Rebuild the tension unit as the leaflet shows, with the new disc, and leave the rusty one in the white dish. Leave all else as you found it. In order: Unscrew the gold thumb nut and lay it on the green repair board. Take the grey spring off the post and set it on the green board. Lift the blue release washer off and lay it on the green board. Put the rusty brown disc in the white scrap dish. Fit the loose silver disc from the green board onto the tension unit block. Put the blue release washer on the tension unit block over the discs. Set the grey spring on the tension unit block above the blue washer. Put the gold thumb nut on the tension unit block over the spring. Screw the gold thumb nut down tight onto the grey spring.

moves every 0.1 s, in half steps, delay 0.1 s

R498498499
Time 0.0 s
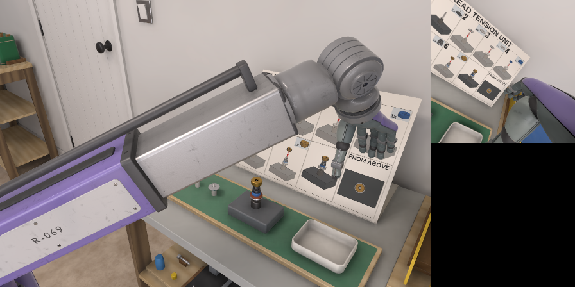C529 R564580380500600500574500568093t515490622i521603619m504605623r487605619l472601598e524540355

Rm500499500
Ri498500500m500485501r500493502l500498501
Ri496500500m500461494r500464501l501481507
Ri495500500m501442477r501442485l504457503
Rm502447465r503438464l509439482
Rm502468470r504459461l509450468
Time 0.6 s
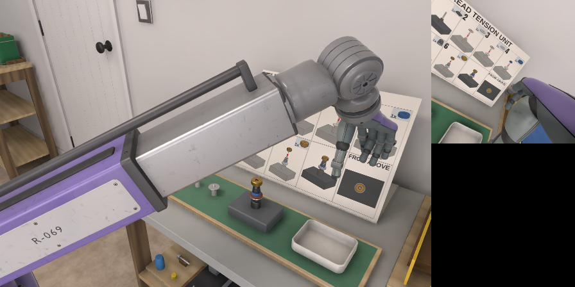C529 R564580380500600500574500568071t515490622i517603619m505549605r488549609l475560603e523540355

Ri499500500m501488483r503482471l507472470
Rm501497493l503492483
hold
B495499500
Rr500500498l501500498 B482498500
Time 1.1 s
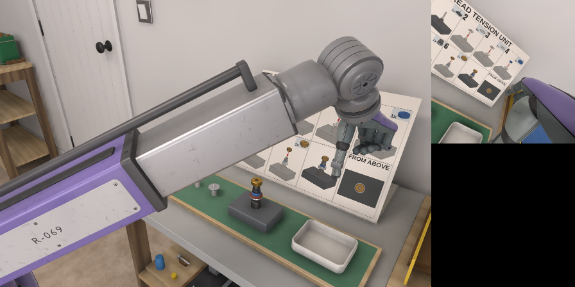C529 R564581380500600500574500568065t515490622i516603619m506537587r491531580l481533572e523540354

B465496499
B454494499
B452494499
B459495500
B473497500
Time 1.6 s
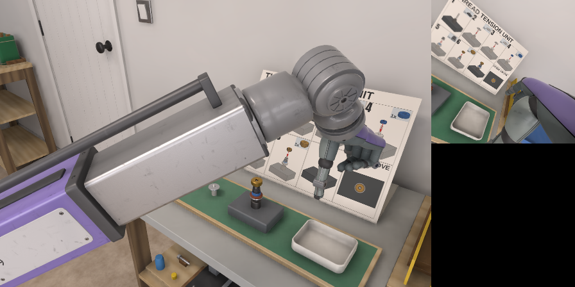C529 R550580363500600500574500567065t515490622i516603619m506537587r491532579l481533571e510540338

R502502504
hold
hold
hold
hold
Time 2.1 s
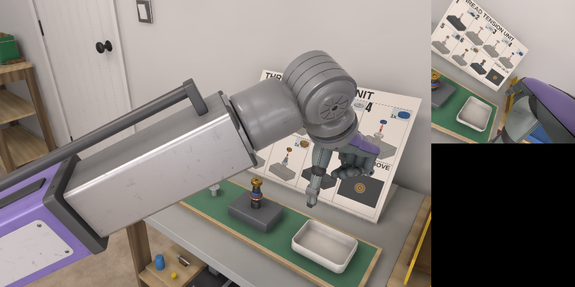C529 R549580361500600500574500567065t515490622i516603619m506537587r491532579l481533571e508540336

R498496499
R498490499e500492500
R498480499e500482500
R498468499e500470500
R500458500e500458500
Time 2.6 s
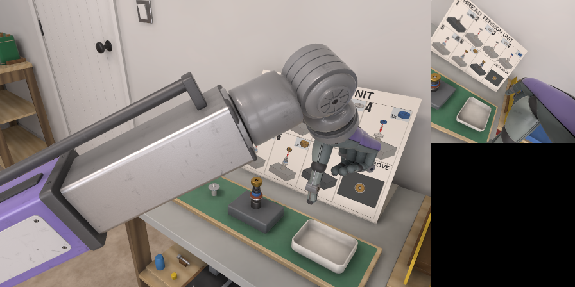C529 R549577361500600500574500567065t515490622i516603619m506537587r491532579l481533571e508537336

R500446500e502448501
R498438499e500440500
R498436499e499438497
R498444499e500446500
R498446499e500448500
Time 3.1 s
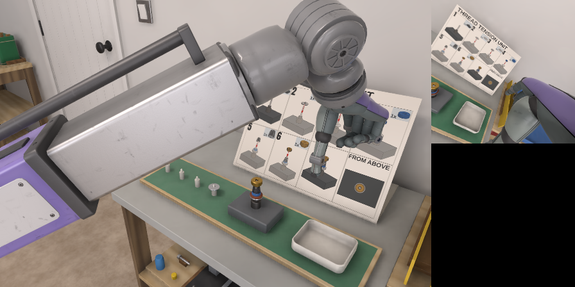C529 R549563361500600500574500567065t515490622i516603619m506537587r491532579l481533571e508523336

R498448499e500450500
R498448499e500450500
R500450500e500450500
R500448500e500448500
R498446499e500448500
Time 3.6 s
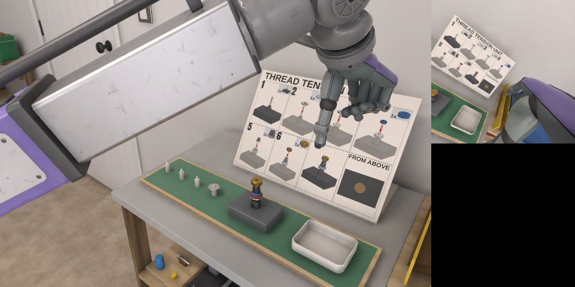C529 R549551361500600500574500567065t515490622i516603619m506537587r491532579l481533571e508511336

R498446499e500448500
R498450499e500450500
R498448499e500450500
R498448499e500450500
R498446499e500448500
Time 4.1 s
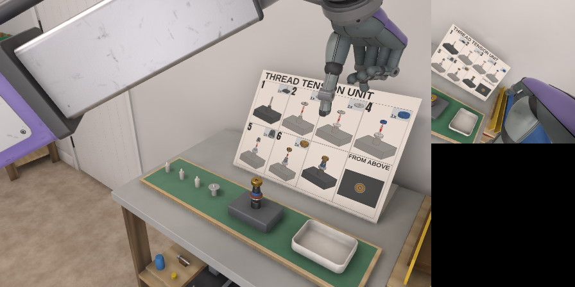C529 R549538361500600500574500567065t515490622i516603619m506537587r491532579l481533571e508498336

R498448499e500450500
R498456499e500456500
R498466499e500466500
R500478500
R500488500
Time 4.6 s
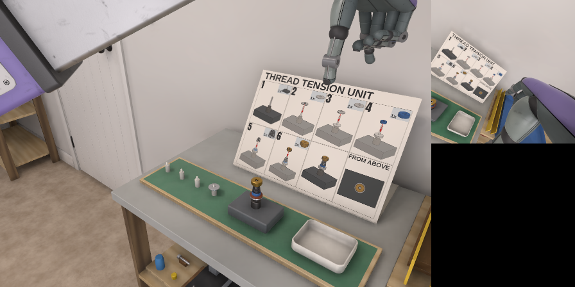C529 R549529361500600500574500567065t515490622i516603619m506537587r491532579l481533571e508489336

hold
R498496499
hold
hold
R491514511500516500500t500502500i500498501
R482532522500532500500t500506500i500495501
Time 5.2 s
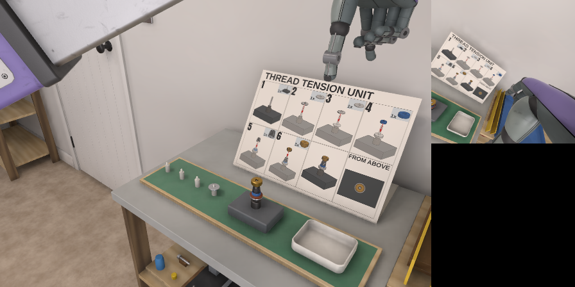C529 R548530362500600500576500565064t515490622i516603619m506537587r491532579l481533571e507489337

R472550535500550500500t500509500i499492502
R468560541500562500500t500511500i499491502
R464570548500572500500t500510499i499492502
R461578553498578499500t500511492i500492497
R461580553498580499500t500511487i500491491
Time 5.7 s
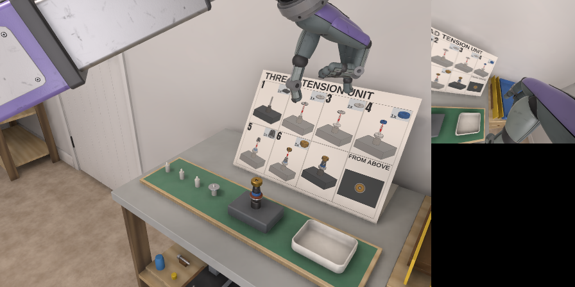C529 R541545372499600500598501519043t515505620i515591621m506537587r491532579l481533571e492503355

R461584553498582499500t500509487i501490486
R462584552500582500500t501509490i501490486
R465582551501582498500t502509494i502490492
R466582549500580500500t501505498i500500499
R464584548500582500500t500508498i501493497m500499498r500499498l501500499
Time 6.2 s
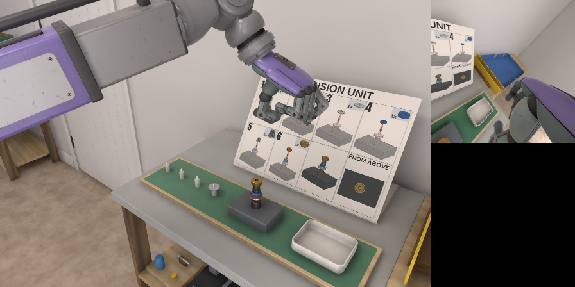C529 R532566385500600500588500452022t517520606i516577606m506536587r491532579l481533571e485521381

R466586545500580500500t500501499i501497499m499500500r500500499l501500500
R468588546500582500500t500503498i500498498
R470590542499582502500i500499500m500500501
R472590539501580503500t501506499i501492498m500500499r500500499l501500500
R477582530501572503500t501514496i503483493m501498496r500499496l501499497
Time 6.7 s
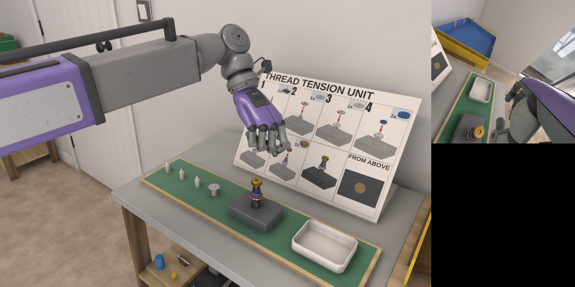C529 R524588395501600500539499408015t517524604i517572605m506536586r491531578l482532570e490539404

R484570523502560501500t500499500i500499500m500500501r500499500l500500501
R490552513502544501500i499505502m500501502r500500501
R495538504502532501500
R498518499
R501506498501506503500
